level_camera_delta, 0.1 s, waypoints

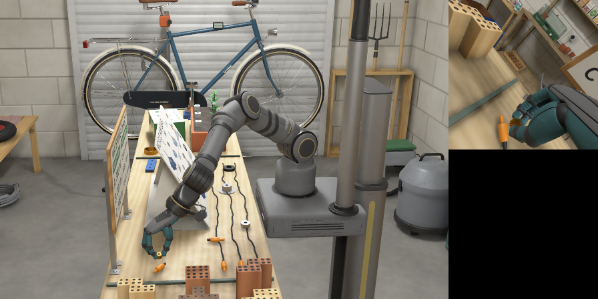R -162 713 1189, 0 100 -1, -97 0 -23, 8, tips 13 28 104, 20 48 105, 6 49 105. Base. Camera 766, 0 34 94, 100 0 0

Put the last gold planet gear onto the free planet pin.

R547487508500501500492t502511497i499494498m500497499 B500501500
